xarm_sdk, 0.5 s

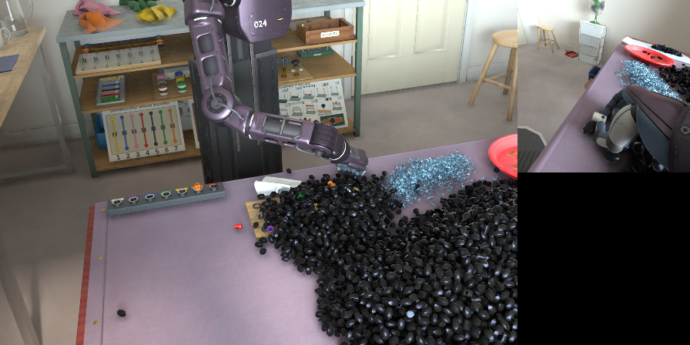R 407 51 0, -42 18 -89, 39 92 0, 4, tips 15 26 90, 15 49 92, 5 37 57, -9 34 52, -18 33 46. Base. Camera 1402 -781 733, -76 42 -49, 52 85 -7
arm.set_servo_cartesian([407.5, 50.5, -0.2, 179.8, -27.1, 157.2])
arm.set_gripper_position(39)
arm.move_thumb(14.8, 26.4, 90.3)
arm.move_index(15.2, 48.9, 91.5)
arm.move_middle(5.5, 36.6, 57.5)
arm.move_ring(-8.5, 34.1, 51.6)
arm.move_little(-18.1, 33.2, 46.4)
base.move(0.0, 0.0, 0.0)

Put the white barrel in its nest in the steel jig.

arm.set_servo_cartesian([407.2, 50.0, 14.8, 179.8, -27.2, 157.1])
arm.set_gripper_position(1)
arm.move_thumb(15.3, 29.0, 89.7)
arm.move_index(15.5, 46.1, 90.3)
arm.move_middle(5.5, 36.6, 57.3)
arm.move_ring(-8.7, 34.2, 51.4)
arm.move_little(-17.8, 33.2, 46.3)
base.move(0.2, 0.0, 0.0)
